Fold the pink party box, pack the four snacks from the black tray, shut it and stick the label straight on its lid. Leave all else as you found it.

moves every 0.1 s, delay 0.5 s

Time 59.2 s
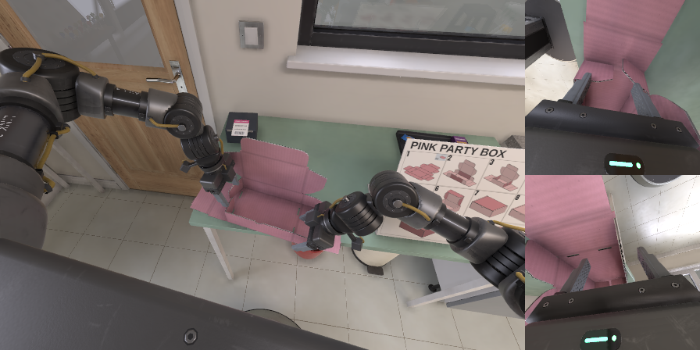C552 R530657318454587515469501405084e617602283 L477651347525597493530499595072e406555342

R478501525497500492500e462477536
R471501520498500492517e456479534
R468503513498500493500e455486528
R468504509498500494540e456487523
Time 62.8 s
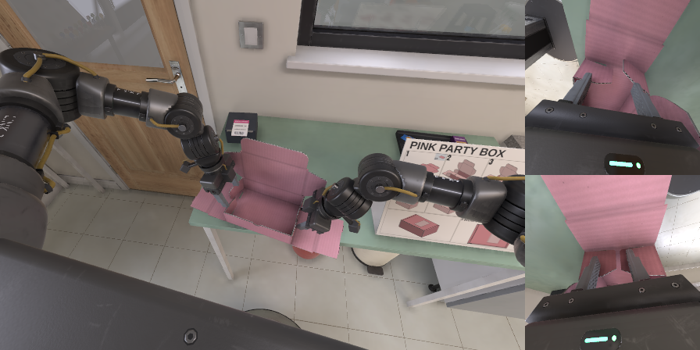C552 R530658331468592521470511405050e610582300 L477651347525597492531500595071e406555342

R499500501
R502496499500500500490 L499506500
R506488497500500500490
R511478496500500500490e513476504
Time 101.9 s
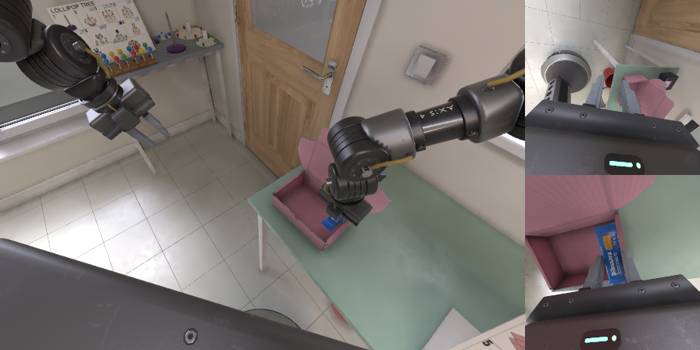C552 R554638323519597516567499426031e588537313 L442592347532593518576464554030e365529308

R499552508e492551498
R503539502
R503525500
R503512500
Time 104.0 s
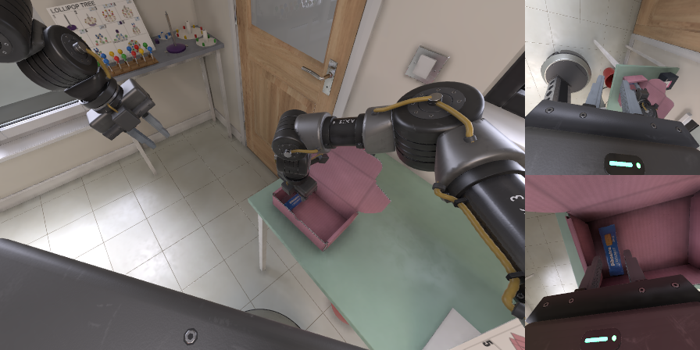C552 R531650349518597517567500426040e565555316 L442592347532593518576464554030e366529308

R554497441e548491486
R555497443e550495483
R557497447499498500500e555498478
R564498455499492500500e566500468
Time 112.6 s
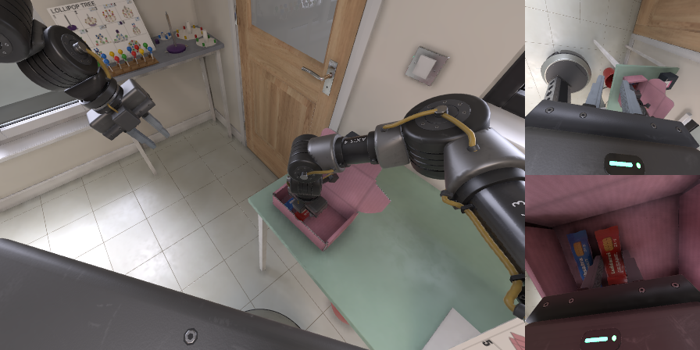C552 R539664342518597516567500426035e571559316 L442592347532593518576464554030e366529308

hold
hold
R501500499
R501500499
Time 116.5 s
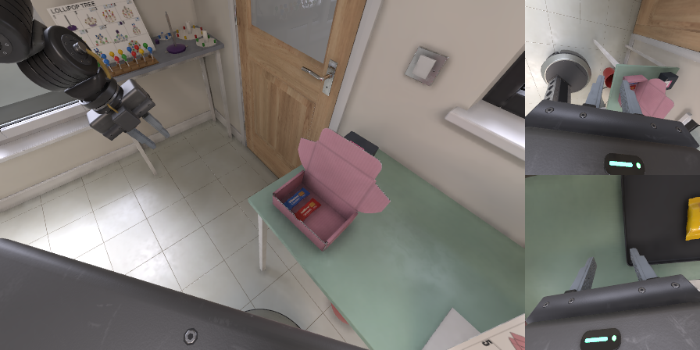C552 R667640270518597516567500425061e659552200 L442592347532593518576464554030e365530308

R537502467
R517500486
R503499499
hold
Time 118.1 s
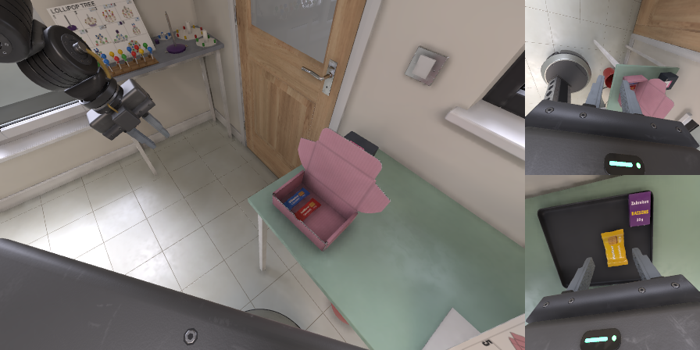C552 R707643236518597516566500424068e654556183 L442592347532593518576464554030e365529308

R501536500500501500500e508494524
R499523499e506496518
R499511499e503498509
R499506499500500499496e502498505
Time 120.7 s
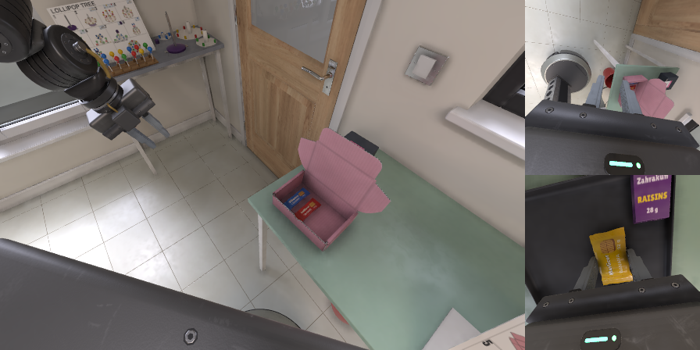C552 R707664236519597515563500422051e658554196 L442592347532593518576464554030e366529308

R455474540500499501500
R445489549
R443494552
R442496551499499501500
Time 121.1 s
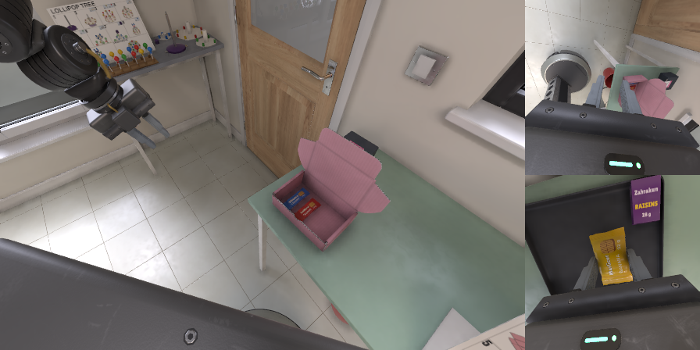C552 R706653237519597515563500422051e656552190 L442592347532593518576464554030e365529308

R442496551
R442496549500499500500
R442495551500499500500
R442496550
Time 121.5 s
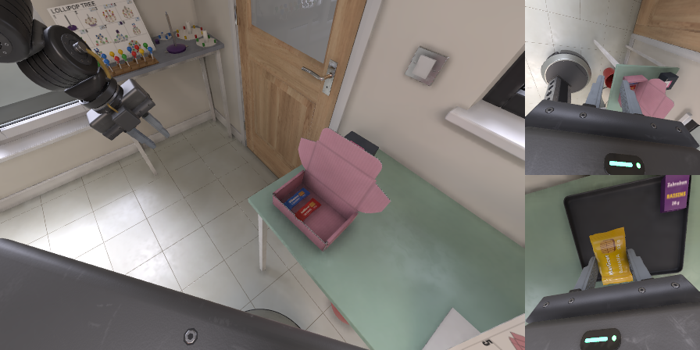C552 R690643251519597516563500423051e655551187 L442592347532593518576464554030e366529308

R442496551500499501500e507498570
R442496549e502493575
R443494548500499500500
R438495542500499500500
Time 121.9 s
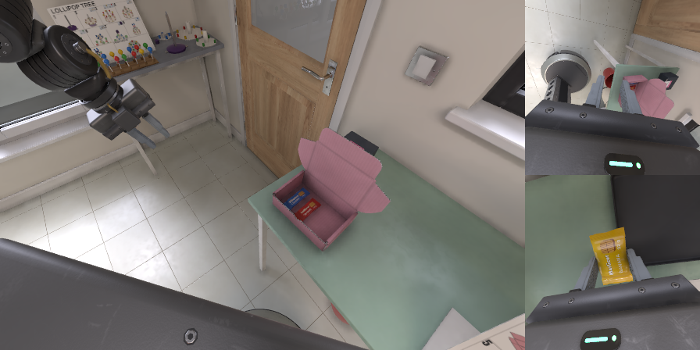C552 R671642267519597515564500423051e659551201 L442592347532593518576464554030e366529308

R432496536e481490584
R428497524500499500500e473482585
R426497514e464476586
R425498505e454479585
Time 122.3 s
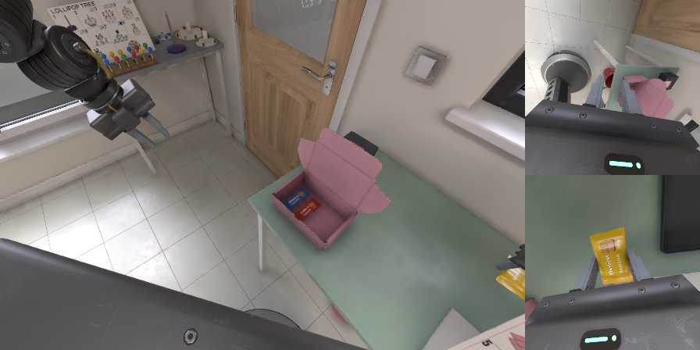C552 R649640286518597516565500424051e662551225 L442592347532593518576464554030e365529308

R423498501500499501500e443480584
R423499500e429484583
R424499503e417483577
R427499513499500500500e415485565
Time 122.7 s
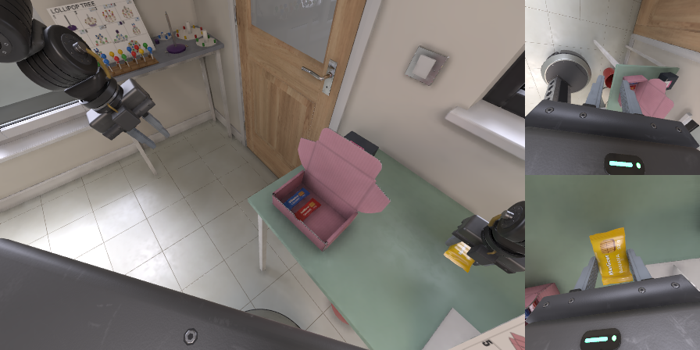C552 R624638300519597516566500425051e655547256 L442592347532593518576464554030e365529308

R429500523e418490551
R435501536e432496535
R440502545
R447506551
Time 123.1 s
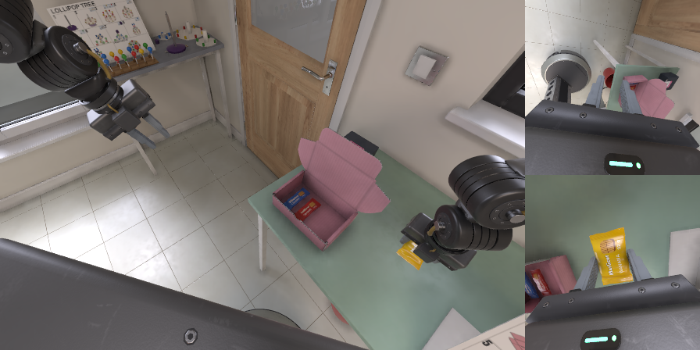C552 R593638301518597517567500426051e634539288 L442592347532593518576464554030e365529308

R452513551
R464529543
R477544530
R492552515
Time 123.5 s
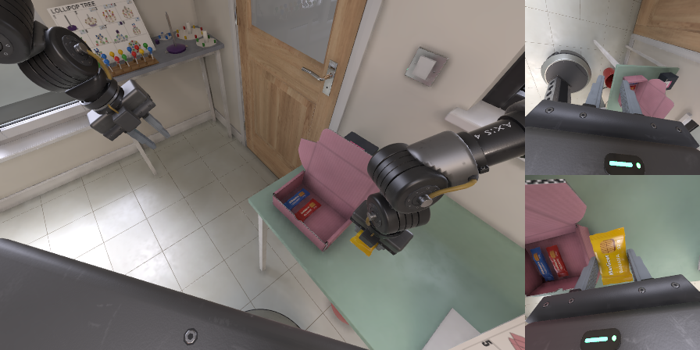C552 R567639310519597516567499426051e604536308 L442593347532593518576464554030e366530308

R499551506
R503538501
R503524499
R501512499
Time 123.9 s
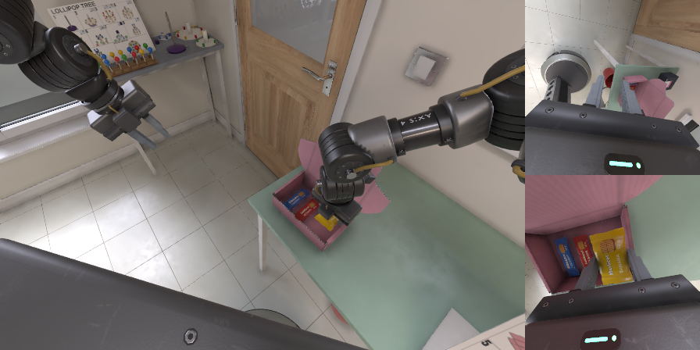C552 R551644326519597515567499426051e587541314 L442593347532593518576464554030e366530308

R501507500500500500514
R500503500500500500509
R501502500
hold
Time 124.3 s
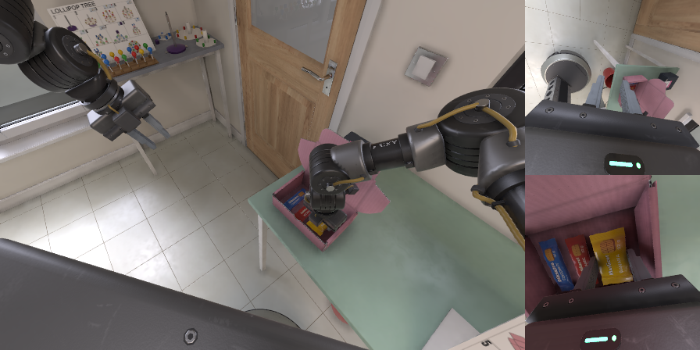C552 R548662330518597516567500426051e583556315 L442593347532593518576464554030e365530308

hold
hold
hold
hold
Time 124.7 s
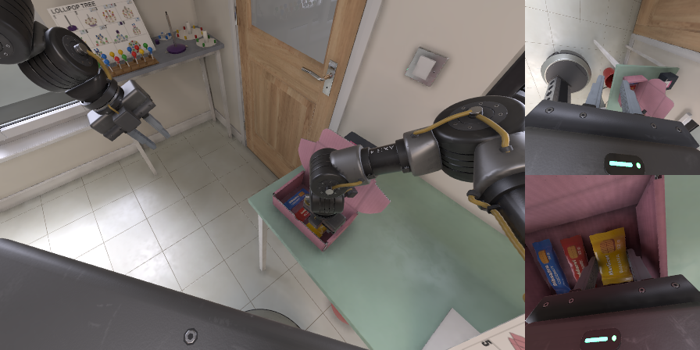C552 R549665330518597516567500426058e583559315 L442593347532593518576464554030e366530308

hold
hold
R500499499
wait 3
R500483499
R500464498
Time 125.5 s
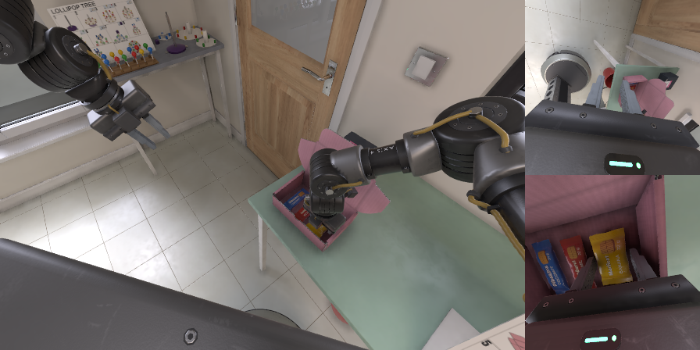C552 R549665330518597516567500426060e583559315 L442593347532593518576464554030e366530308

R503445493
R509440483
R526452468e526455492
R542472455e532462488
R555488446e541475484
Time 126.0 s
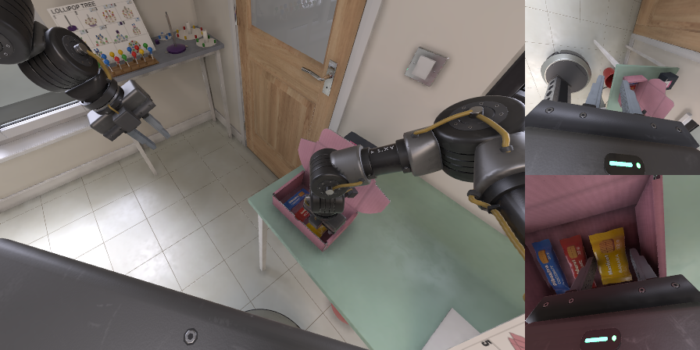C552 R549664330518597516567500426060e583558315 L442593347532593518576464554030e366530308

R558493446
R564495454
R568496465499501500500
R574498478499502500500
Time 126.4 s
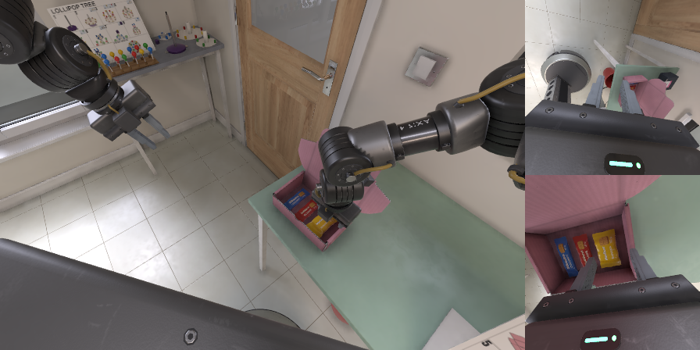C552 R552643324518597517567500426060e590542314 L442593347532593518576464554030e366530308

R577499488
R579500496500502499500
R578500499500503499503e566509420
R578500497
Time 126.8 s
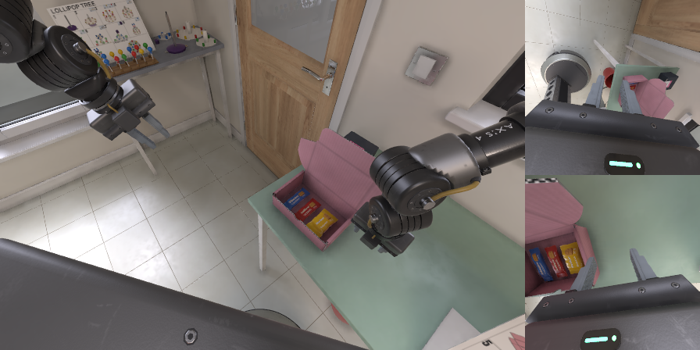C552 R573639306518597517567500426060e607535307 L442592347532593518576464554030e366530308

R577501492500502500496e546520415
R575501481501502500500
R572503470501502500496
R567503461501502499497
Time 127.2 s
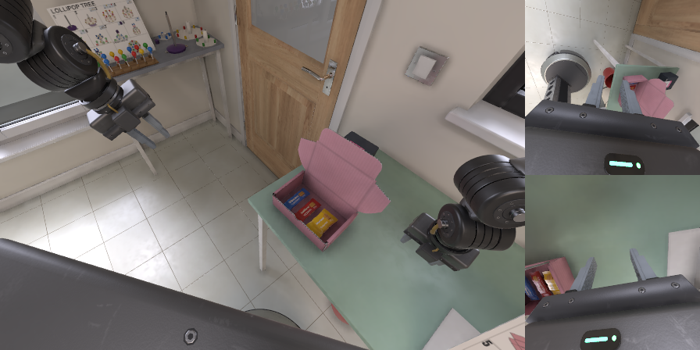C552 R601639300518597516566500424060e638536284 L442592347532593518576464554030e365530308

R563504456500502499500
R560504453
R561504452500502499496
R561504451
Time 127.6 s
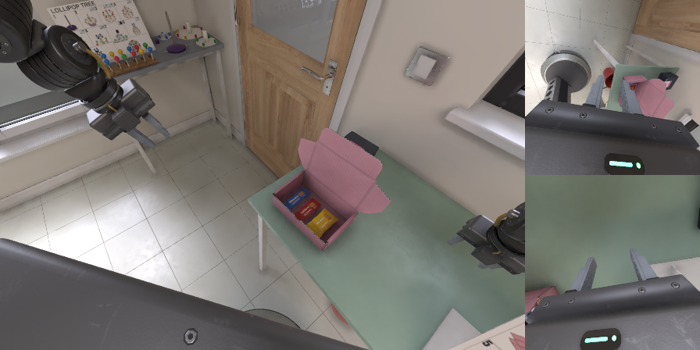C552 R630639298518597515563500422056e657542252 L442592347532593518576464554030e366529308

R561504451500502500496
R561505450
R560504452500502499496
R560504452
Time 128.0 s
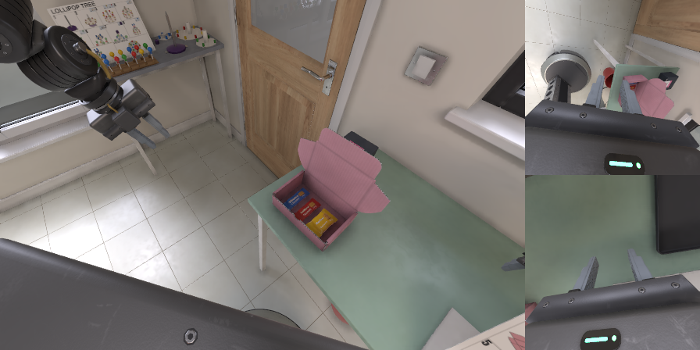C552 R652640285519597515561500421053e662548221 L442592347532593518576464554030e365530308

R560504451500502499496e492506478
R561504451e495505487
R561505451500502500496e499503497
R561504452e502499507
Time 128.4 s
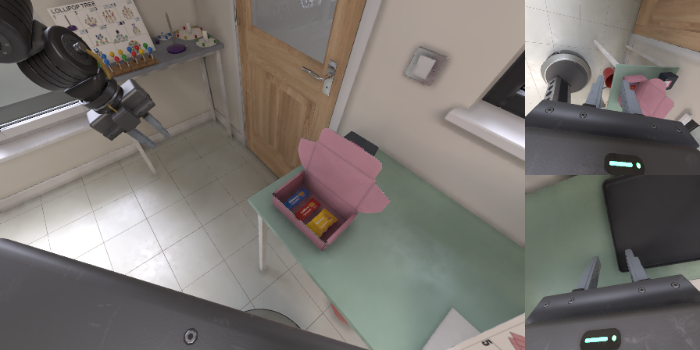C552 R675642267519597514559500420045e659553198 L442592347532593518576464554030e365530308

R557504454499502499497
R540502470
R517501488
hold
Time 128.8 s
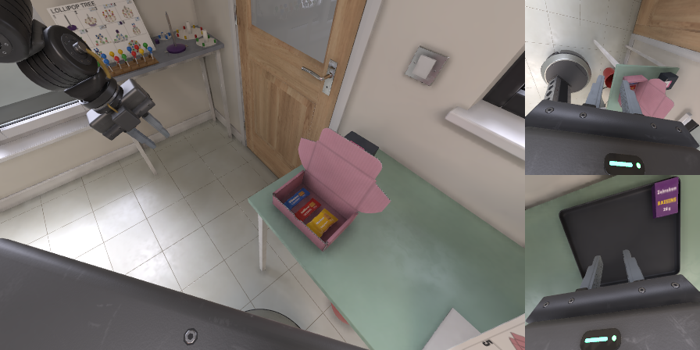C552 R701643246519597514557500418037e656555188 L442592347532593518576464554030e366529308

R499499501
hold
hold
hold
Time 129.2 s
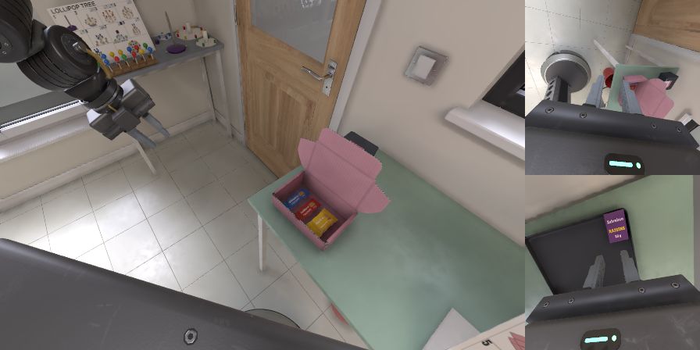C552 R721645229520597514556500417030e657554193 L442592347532593518576464554030e365529308

hold
R500500501
hold
hold
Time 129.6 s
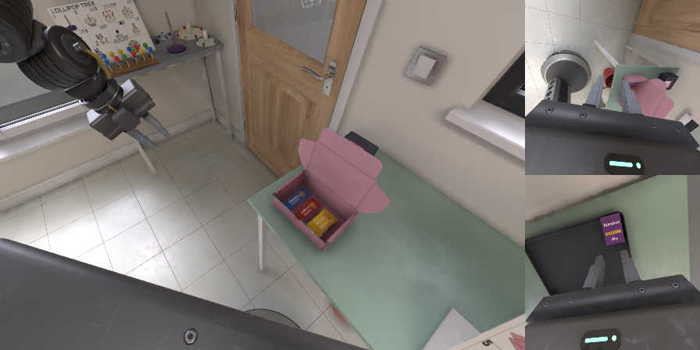C552 R722645229520597513556500417030e657554193 L442592347532593518576464554030e366529308

hold
R509512503500500500486
R519523506500500500480
R524532508500499500500
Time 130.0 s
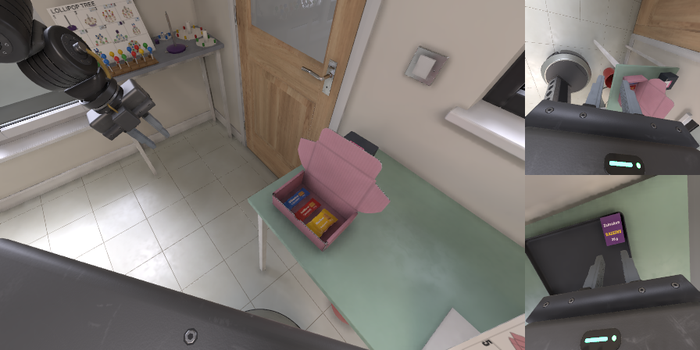C552 R722645229520597513556500417030e657554193 L442592347532593518576464554030e365529308

R521533509e507513548
R512527506
R505520502
R501512499
R499505499
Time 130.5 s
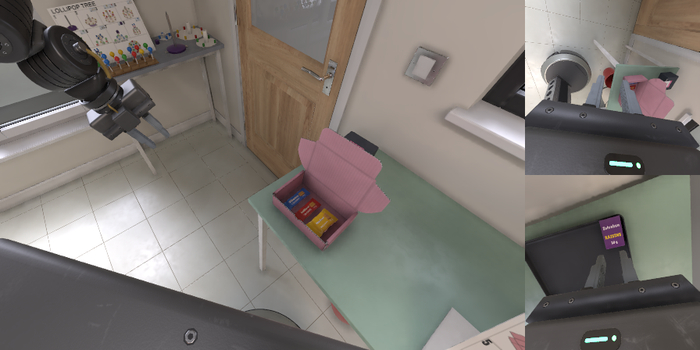C552 R724648230520597513555500417026e659554200 L442592347532593518576464554030e366529308

R495503501
R490503502
R487503502
R485503502
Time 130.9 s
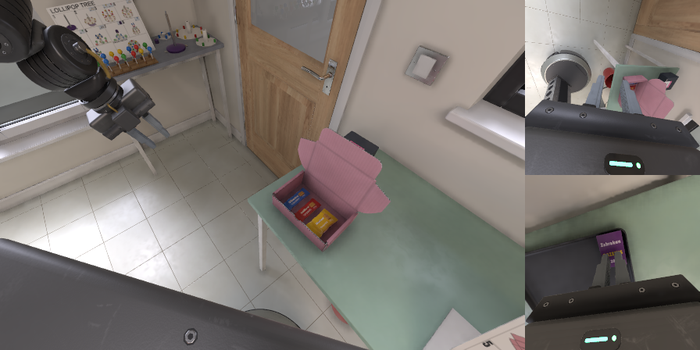C552 R730658232520597513556500417010e661558213 L442592347532593518576464554030e365529307

R485503502
R485503502
R485503503
R486502502
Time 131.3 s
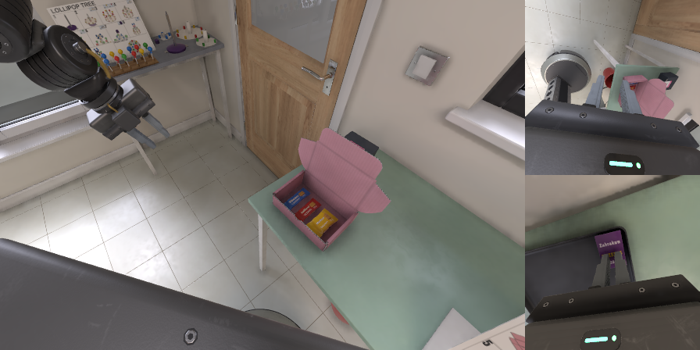C552 R730660233521597513556500417010e661558212 L442592347532593518576464554030e366529308

R490502502
R494501501500500501520
R497498500
R499494501500499501540
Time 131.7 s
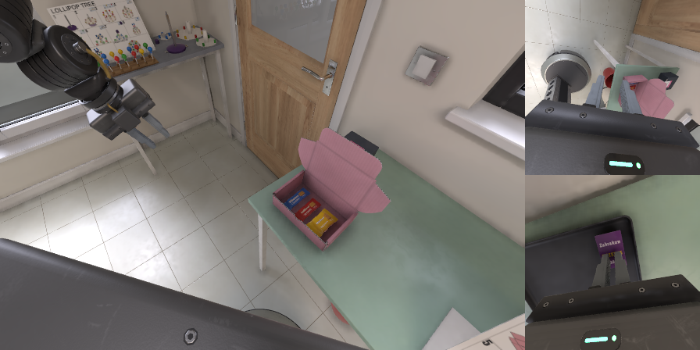C552 R725660233521597514556499417010e661556207 L442592347532593518576464554030e366529308

R506492503500499500536
R512492505500500500500
R511495504
hold
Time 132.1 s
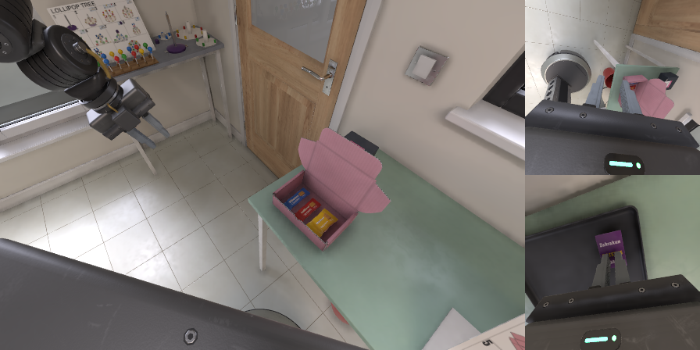C552 R721660234521597514556500417010e660555204 L442592347532593518576464554030e366529308

hold
hold
hold
hold
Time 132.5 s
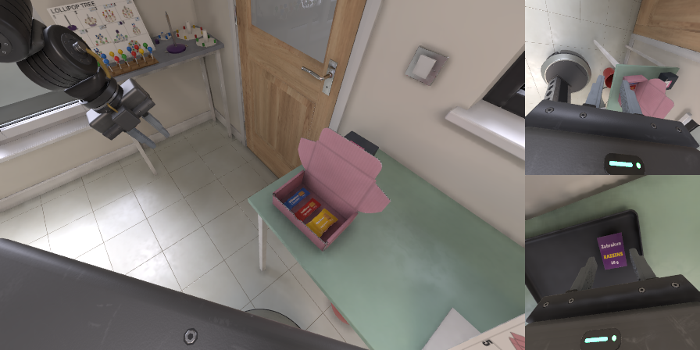C552 R723658235520597514557500418060e660554205 L442592347532593518576464554030e366529308

hold
R500500500
hold
hold
